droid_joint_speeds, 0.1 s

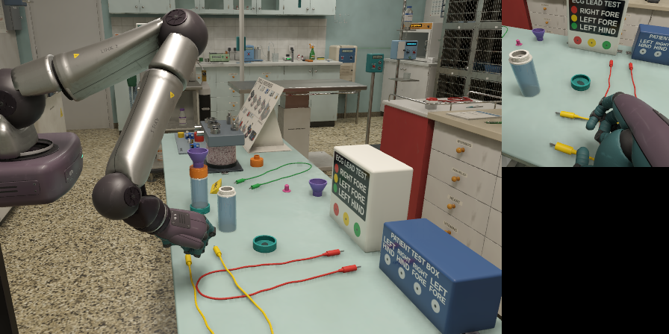R joints 2 70 -49 124 -67 -91 63, 377 -97 63, 0 54 -84, 100 0 0, 14, tips 17 27 106, 17 67 108, 7 44 74, -10 40 66, -22 39 59. Torso joints 763. Base. Camera 345 -882 486, 20 93 -31, 98 -21 0

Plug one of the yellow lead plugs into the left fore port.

[0.03, 0.16, 0.21, -0.06, 0.20, 0.08, -0.10, 0.86, 0.000, 0.000, 0.000, 0.000, 0.000, 0.000, 0.000, 0.000, 0.000, 0.000, 0.000, 0.000, 0.000, 0.000, 0.000, 0.000, 0.000, 0.000, 0.00]
